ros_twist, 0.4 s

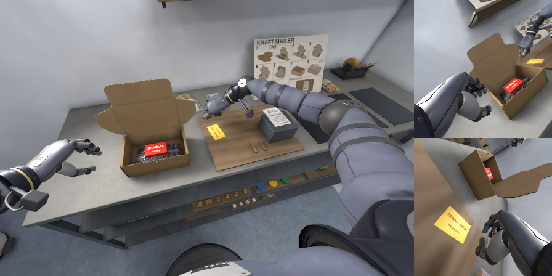R 659 -195 877, 41 5 -91, -9 100 2, 4, tips 18 33 104, 19 59 105, 6 44 72, -10 40 65, -21 39 59. L 450 223 1002, 33 -30 -89, -86 31 -42, 29, tips 15 -24 124, 21 -68 126, 4 -69 125, -12 -70 122, -28 -72 109. Base. Head -16 50. Camera 125 -21 1397, 62 -17 -77, -27 -96 0

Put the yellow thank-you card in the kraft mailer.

right_twist: {linear: {x: 0.020, y: 0.012, z: -0.016}, angular: {x: -0.02, y: -0.03, z: 0.11}}
right_gripper: {position: 0.010}
right_thumb: {thumb_x: 0.000, thumb_y: 0.000, thumb_z: 0.000}
right_index: {index_x: 0.000, index_y: 0.000, index_z: 0.000}
right_middle: {middle_x: 0.000, middle_y: -0.002, middle_z: 0.000}
right_ring: {ring_x: 0.003, ring_y: 0.000, ring_z: 0.001}
right_little: {little_x: 0.002, little_y: 0.000, little_z: 0.001}
left_twist: {linear: {x: 0.000, y: 0.000, z: 0.000}, angular: {x: 0.00, y: 0.00, z: 0.00}}
left_gripper: {position: 0.029}
left_thumb: {thumb_x: 0.000, thumb_y: 0.000, thumb_z: 0.000}
left_index: {index_x: 0.000, index_y: 0.000, index_z: 0.000}
left_middle: {middle_x: 0.000, middle_y: 0.000, middle_z: 0.000}
left_ring: {ring_x: 0.000, ring_y: 0.000, ring_z: 0.000}
left_little: {little_x: 0.000, little_y: 0.000, little_z: 0.000}
cmd_vel: {linear: {x: 0.000, y: 0.000}, angular: {z: 0.000}}
head: {pan: 0.00, tilt: 0.00}
